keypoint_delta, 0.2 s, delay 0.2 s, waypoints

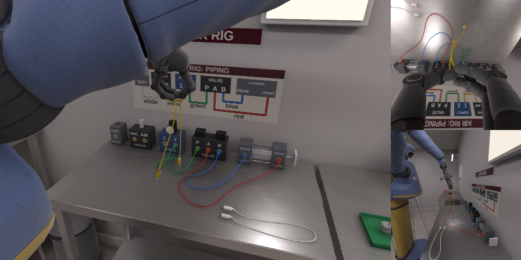R -67 272 833, 4 95 31, -97 -4 24, 0, tips 0 -9 159, 15 5 160, -15 5 160. Base. Camera 636, 1 43 90, 100 -1 0

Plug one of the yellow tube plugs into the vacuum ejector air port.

R428487495507496509498495511t500507496i500493496m500495497 B500500500
